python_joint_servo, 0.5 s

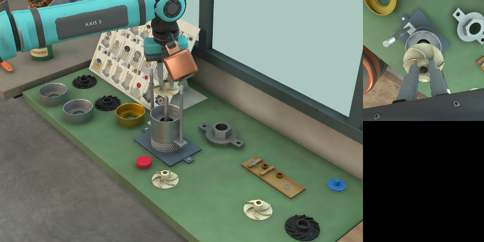R joints 13 19 69 0 92 103, 830 -175 1020, -1 0 -100, 90 -44 -1, 18. Camera 85 -1229 1779, 50 66 -57, 80 -60 0
arm.servo_j([0.223, 0.337, 1.203, -0.002, 1.604, 1.804])
arm.gripper.move(0.018)

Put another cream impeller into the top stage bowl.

arm.servo_j([0.224, 0.332, 1.244, -0.002, 1.565, 1.806])
arm.gripper.move(0.012)
